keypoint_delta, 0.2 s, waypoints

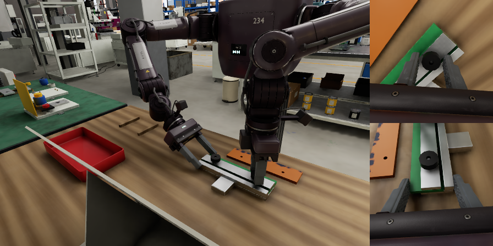R 38 370 528, 63 55 -55, -66 0 -75, 64. L 156 349 425, 0 100 0, -8 0 -100, 35. Base. Camera 1240, -2 43 90, 100 5 0

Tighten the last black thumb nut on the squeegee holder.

R500500500489500488511499512 L500500500523501509476501492
